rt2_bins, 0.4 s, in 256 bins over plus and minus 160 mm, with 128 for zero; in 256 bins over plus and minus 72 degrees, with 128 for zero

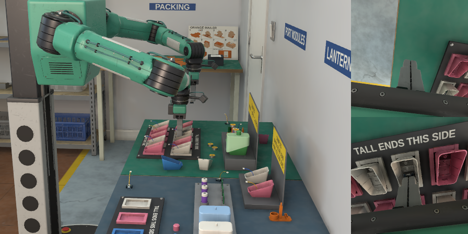R 461 -17 841, 0 1 -100, 2 -100 -1, 1. L 501 269 913, -1 0 -100, 0 -100 0, 0. Base. Camera 560 -1728 1382, -6 96 -27, 100 7 1

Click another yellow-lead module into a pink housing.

0 129 128 125 128 128 127 255 128 128 128 128 128 128 255 128 128 128
